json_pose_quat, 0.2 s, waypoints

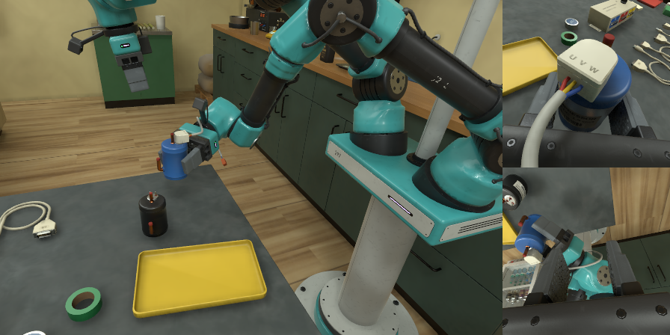R 754 -156 1042, -20 1 -98, 0 -100 -1, 45. L 695 -32 899, 73 63 -25, 66 -76 1, 55. Camera 761 582 1243, -32 -80 -50, -94 34 7
{"right": {"position": [0.754, -0.156, 1.042], "rotation": [0.006, -0.995, 0.001, 0.098], "gripper": 0.045}, "left": {"position": [0.695, -0.032, 0.899], "rotation": [0.211, -0.741, -0.279, -0.573], "gripper": 0.055}}

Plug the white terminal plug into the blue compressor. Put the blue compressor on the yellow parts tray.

{"right": {"position": [0.764, -0.181, 1.060], "rotation": [0.005, -0.995, 0.000, 0.098]}, "left": {"position": [0.679, 0.021, 0.900], "rotation": [0.260, -0.717, -0.332, -0.555], "gripper": 0.045}}
